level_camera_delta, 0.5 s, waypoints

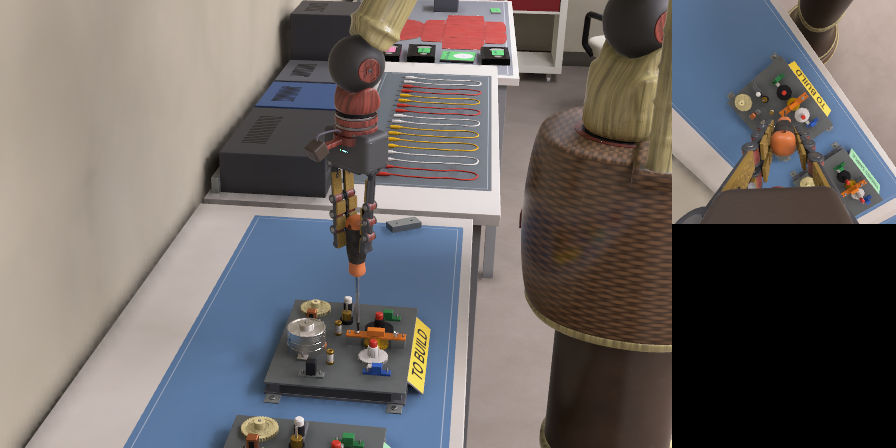R 31 628 1371, 0 100 2, 71 1 -71, 31. Base. Camera 847, 0 41 91, 100 0 0

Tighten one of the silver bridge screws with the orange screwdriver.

R500491500500482500489 B500500500
